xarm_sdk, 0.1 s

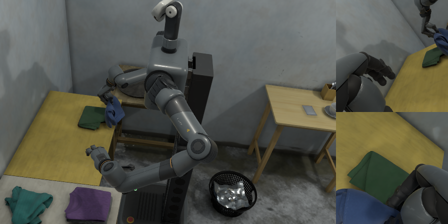R 358 -213 141, -31 3 -95, 95 -10 -31, 5, tips 10 28 124, 23 47 124, 6 51 126, -13 49 122. L 285 335 274, 24 -34 -91, -52 74 -42, 80, tips 17 2 123, 28 -95 125, 6 -95 125, -17 -95 121. Base. Camera 63 1248 1384, -3 -76 -65, -99 -6 12
right.set_servo_cartesian([357.7, -213.4, 140.6, -162.1, 0.3, 84.2])
right.set_gripper_position(44)
right.move_thumb(10.1, 27.5, 123.8)
right.move_index(23.5, 46.9, 123.7)
right.move_middle(5.6, 51.1, 126.2)
right.move_ring(-12.7, 49.2, 121.9)
left.set_servo_cartesian([284.5, 334.9, 274.3, -155.0, 0.0, -144.8])
left.set_gripper_position(712)
left.move_thumb(17.0, 1.9, 123.4)
left.move_index(28.0, -94.9, 124.8)
left.move_middle(5.6, -95.1, 124.5)
left.move_ring(-16.9, -95.0, 120.9)
base.move(0.0, 0.0, 0.0)

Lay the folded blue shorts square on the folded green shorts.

right.set_servo_cartesian([372.9, -212.9, 136.8, -161.4, 0.2, 83.7])
right.set_gripper_position(0)
right.move_thumb(19.5, 60.3, 112.2)
right.move_index(22.7, 32.3, 116.9)
right.move_middle(5.6, 40.3, 120.2)
right.move_ring(-12.2, 47.8, 121.3)
left.set_gripper_position(711)
left.move_thumb(17.1, 1.1, 123.3)
left.move_index(27.9, -95.1, 124.8)
left.move_middle(5.6, -95.0, 124.5)
left.move_ring(-16.4, -94.8, 120.8)
